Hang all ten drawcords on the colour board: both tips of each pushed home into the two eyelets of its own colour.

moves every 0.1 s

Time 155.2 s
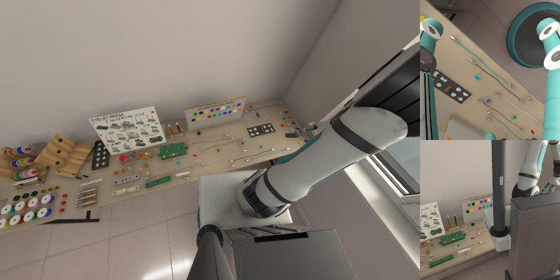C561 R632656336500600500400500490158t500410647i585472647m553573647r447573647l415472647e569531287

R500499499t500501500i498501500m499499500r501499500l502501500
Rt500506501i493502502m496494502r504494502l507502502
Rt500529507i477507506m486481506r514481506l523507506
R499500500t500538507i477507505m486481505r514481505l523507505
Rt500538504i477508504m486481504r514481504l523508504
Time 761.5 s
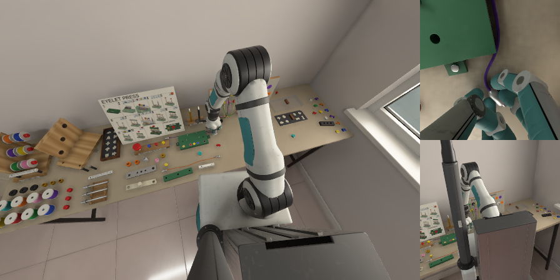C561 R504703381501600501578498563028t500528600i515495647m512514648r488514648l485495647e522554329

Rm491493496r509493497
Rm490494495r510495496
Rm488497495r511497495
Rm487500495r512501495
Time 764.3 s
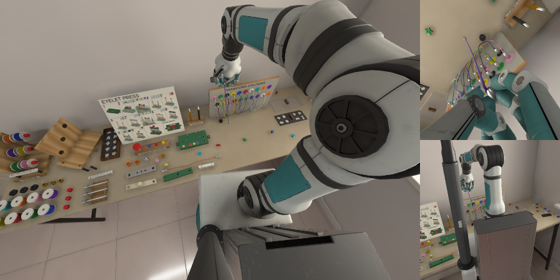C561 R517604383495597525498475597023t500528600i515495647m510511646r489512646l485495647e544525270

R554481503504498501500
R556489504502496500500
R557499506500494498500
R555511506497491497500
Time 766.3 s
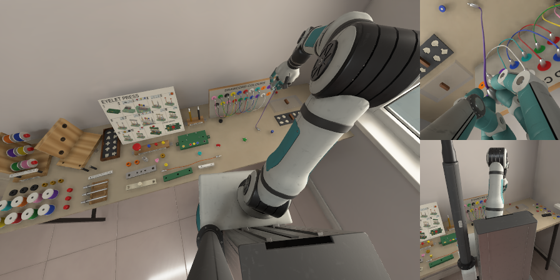C561 R586627403494598519473480594023t500528600i515495647m510511646r489512646l485495647e556532301

R497509530497500499500
R497508534496499499500
R498507534496500499500
R498505527497500499500
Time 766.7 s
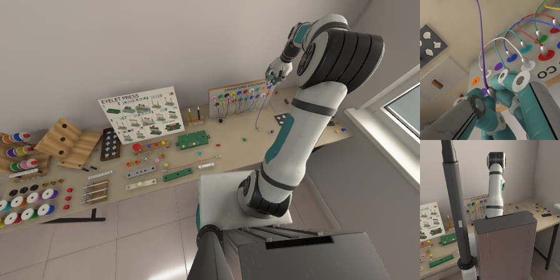C561 R584632417496599513473487595023t500528600i515495647m510511646r489512646l485495647e559540315

R499502519498500499500
R499500509499500499500
hold
hold
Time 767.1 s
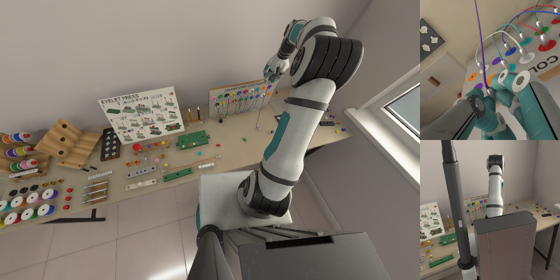C561 R584632422497599510472489595023t500528600i515495647m510511646r489512646l485495647e559544320

hold
hold
hold
hold
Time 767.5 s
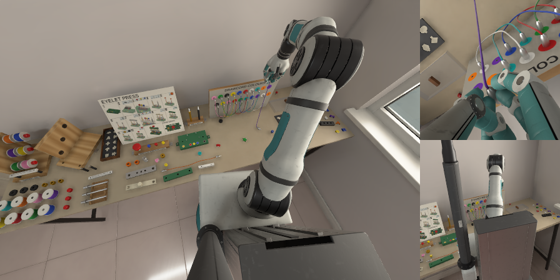C561 R584632422497599510472489595023t500528600i515495647m510511646r489512646l485495647e559544321

hold
hold
hold
hold
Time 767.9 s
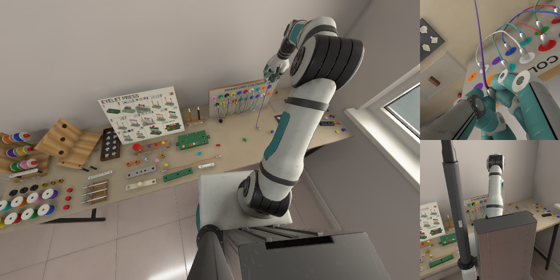C561 R584632422497599511472489595023t500528600i515495647m510511646r489512646l485495647e559544320

hold
R497501508498500500500
R494503517495500499500
R494508520495500499500
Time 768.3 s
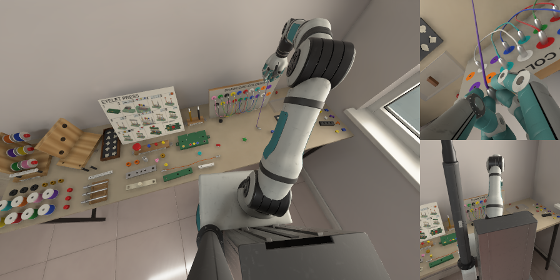C561 R582633426498600507472493596023t500528600i515495647m510511646r489512646l485495647e559548326

R495510517496500499500
R497509509498500499500
R499508502
R500504499
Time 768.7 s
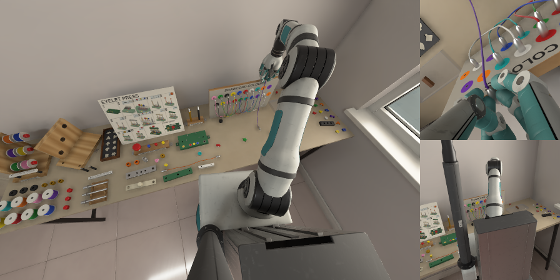C561 R581638431499600503472497596023t500528600i515495647m510511646r489512646l485495647e559554331

hold
hold
hold
hold
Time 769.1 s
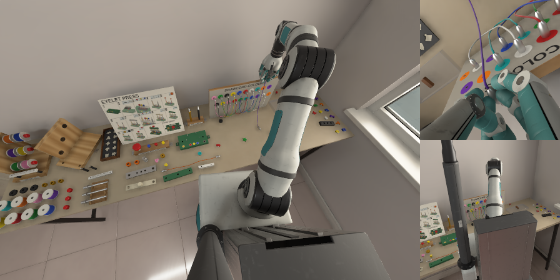C561 R581638431499600503472497596023t500528600i515495647m510511646r489512646l485495647e559555331

Rm506508500r494508500
hold
Rm506508499r494508499
Rm506508500r494508500
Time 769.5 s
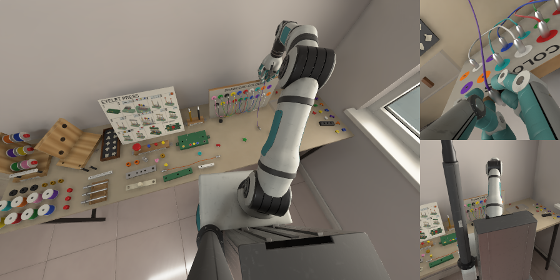C561 R581638431499600503472497596034t500528600i515495647m515518646r485518646l485495647e559555331

Rm502504501r498504501
Rm500502501r501501501
hold
Rm498499500
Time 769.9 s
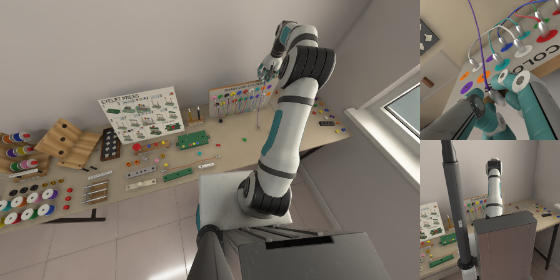C561 R581638431499600503472497596039t500528600i515495647m517522646r484522647l485495647e559555331

hold
hold
hold
R500500498503500501500
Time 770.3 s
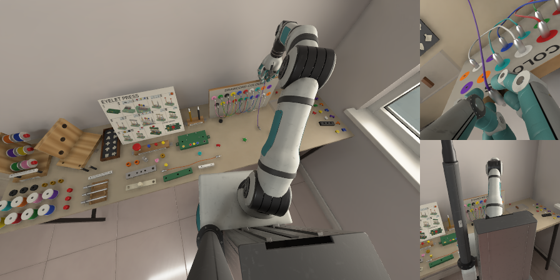C561 R581638431499600504472496596038t500528600i515495647m515521646r484521646l485495647e559555331

R501501497506500502500
R501500496508500502500
R501500497510500502500
R500501497510500503500
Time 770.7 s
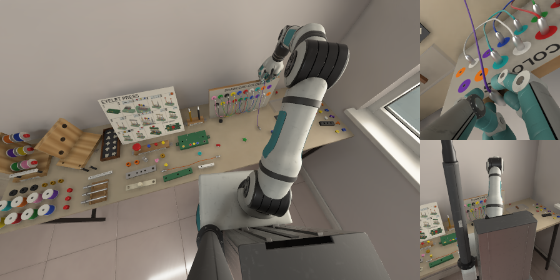C561 R581639431495599517473483595038t500528600i515495647m515521646r484521646l485495647e559549326

R501502497509500503500
R501501498509500503500
R500501498508500502500
R500500498
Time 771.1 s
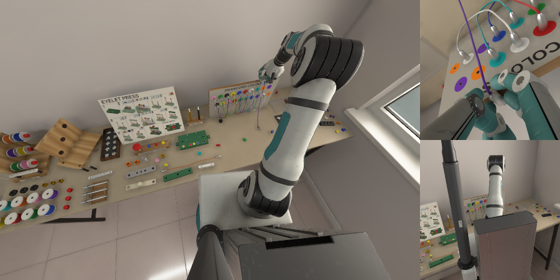C561 R581640430492596528473471592038t500528600i515495647m515521646r484521646l485495647e560545321

hold
R500499499
hold
R500499498501500500500i489504498m496495500r504495500l511504498
Ri485505493l515505493
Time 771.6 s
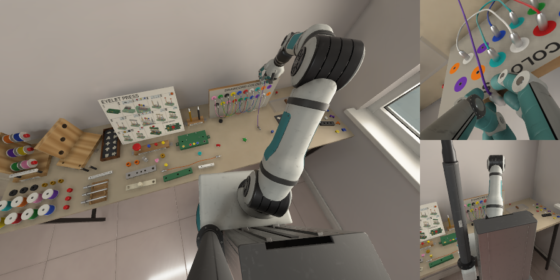C561 R581640430492595529473470592037t500528600i514495647m515521647r485520647l486495647e560544320

Ri484505492m497496500l516505492
Rm498497500
Ri483504488m498496499r503497499
Ri481504486m497495498r504497499
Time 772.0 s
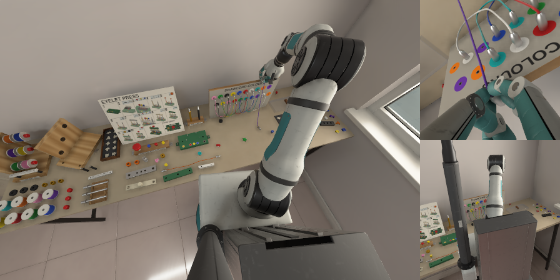C561 R581640430492595529473470592032t500528600i508499645m513518647r487517647l492499645e560544320

Rm496494498r505496499
Rm495494497r506496498
Rm494496497
R500500499r507496496
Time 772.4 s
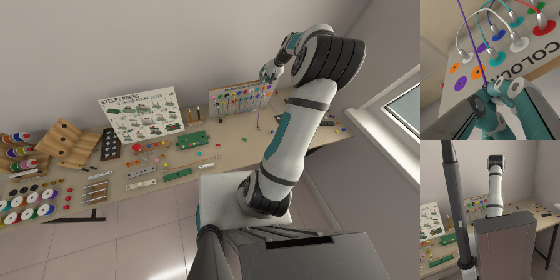C561 R581640430492595529473470592029t500528600i507499644m512515647r487516648l492499645e560544320

hold
hold
hold
R501494495m499504500r501501499l518503487
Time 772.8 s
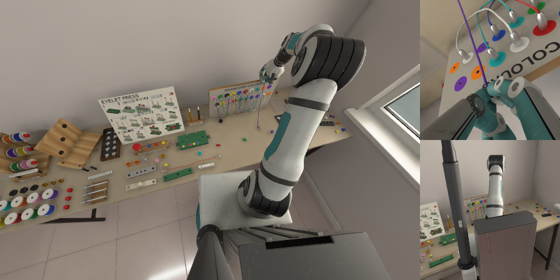C561 R581640430492595529473470592029t500528600i507499644m512514646r488516647l492499645e560544320

R503489489502500501500m499505500l519502486
R506489478505500502500m498506500l518503487
R509495466508500502500m497505500r503500499l513501492
R511503461509500501500m497502500r505498499l511501494
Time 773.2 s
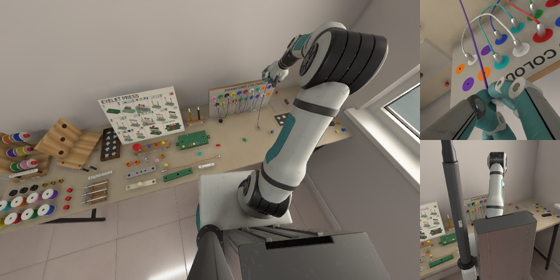C561 R583637422490593535474463589033t500528600i507500644m512520647r487518647l492501644e559538311

R510512464509500500500m497498500r506497499l511500494
R505526477507500497500
R500537490504500494500
R497542498502500492500
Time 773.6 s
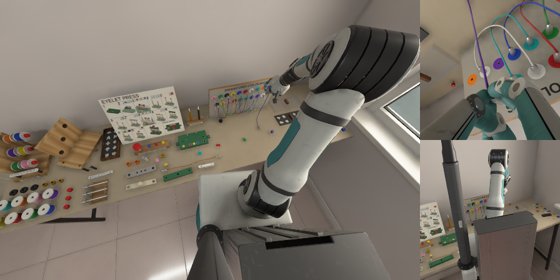C561 R586647412493589545472455585032t500528600i507500644m512519648r488517648l492501644e559535305

R496541500502500491500
R497540502503500492500
R497539505502500494500
R498533512501500496500
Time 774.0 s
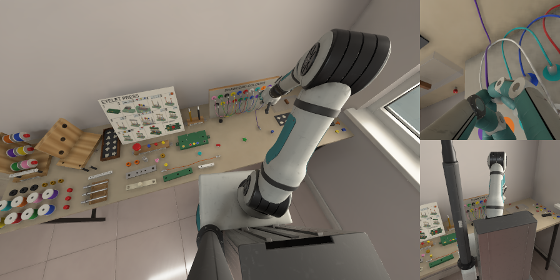C561 R585665413503588548467456583032t500528600i507500644m512519648r488517648l492500644e560540314

R498525518501500498500
R498515518
R498507514
R499501507
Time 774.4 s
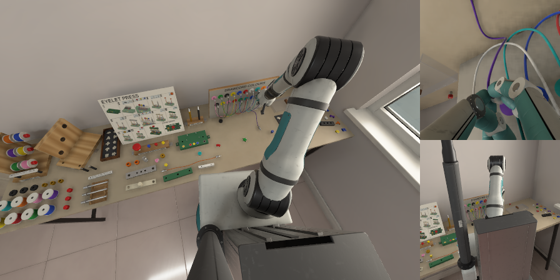C561 R584674421505587548466456583032t500528600i507500644m512519648r488517648l492500644e561546322

R499499502
hold
hold
hold
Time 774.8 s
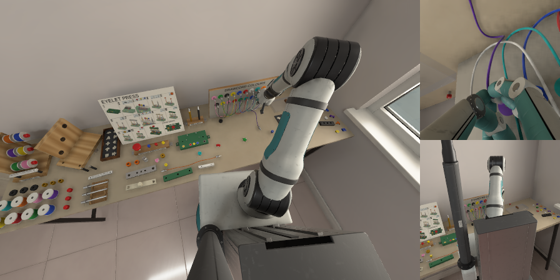C561 R584674422505587548466456583032t500528600i507500644m512519648r488517648l492500644e561546322

hold
hold
hold
hold
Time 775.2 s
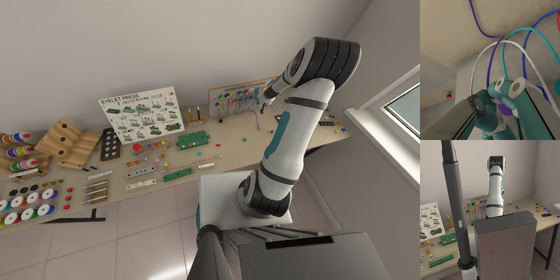C561 R584674422505587548466456583032t500528600i507500644m512519648r488517648l492500644e561546322

R499500499502499501500
R500500500504499501500
R501500500505499501500
R500500500505499501500
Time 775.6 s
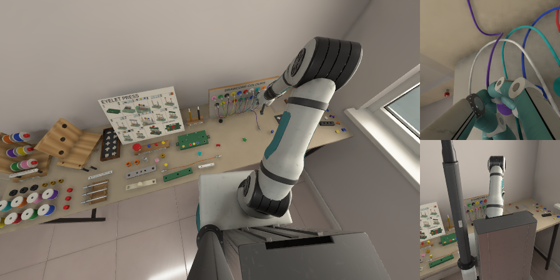C561 R583674422503585552466452581032t500528600i507500644m512519648r488517648l492500644e561546322

R500500499505499501500
R500500499505499501500
R500500500505499501500
R500500501505499501500
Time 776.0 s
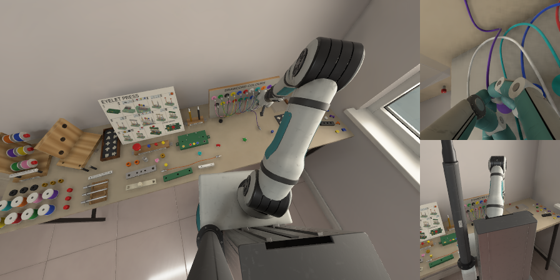C561 R583674422501581558466445576032t500528600i507500644m512519648r488517648l492500644e562546322

R500499501
R500499502
R499499503
R499499503
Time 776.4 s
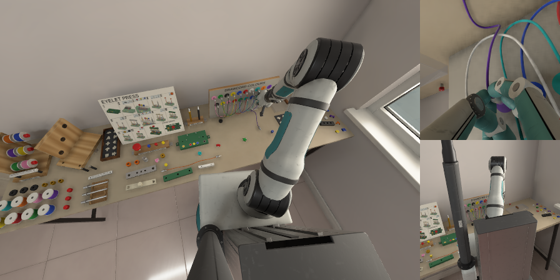C561 R583674424500580560466443575032t500528600i507500644m512519648r488517648l492500644e562547323

R499499502
R499498503
R499496504
R498495505m499497499r500501499l513501492
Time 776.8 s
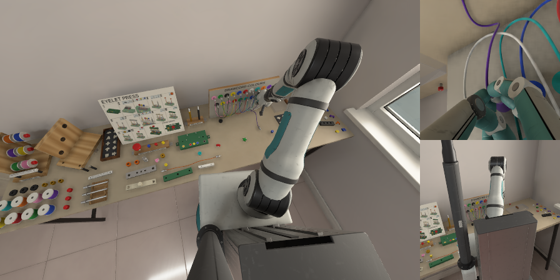C561 R583674425500580560466443575030t500528600i507499644m512518648r488516647l492499644e562547323

R498496505499500499500m499496498l519502487
R498498505497500499500m499495497r501502499l519502487
R498499506m498495497r501503499
R499498506499501499500m497497497r502502499
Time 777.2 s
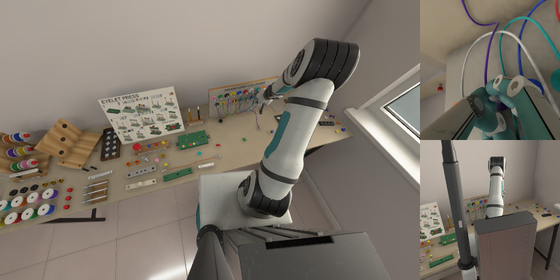C561 R582674426501582558465446577029t500528600i507496644m513514646r488517646l492496644e561548324

Rm497500499l518505487
R499498503500500500500
R499498503
hold
